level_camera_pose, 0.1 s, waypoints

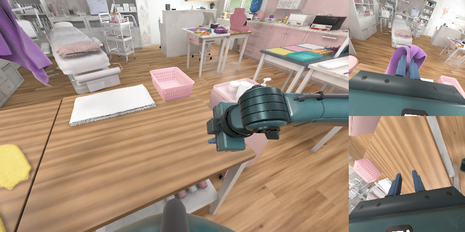R 114 314 285, -13 85 51, 0 52 -86, 28. L -506 -18 476, -38 24 89, 92 -2 40, 8. Base. Head 0 40. Camera 1281, 0 64 77, 100 0 0
R528578321487585551500552414028 L373496369462524589592498540008 B500500500 E500500

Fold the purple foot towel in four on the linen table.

R528579321487585551501552415028 L389493369472524593595498530007 E498500
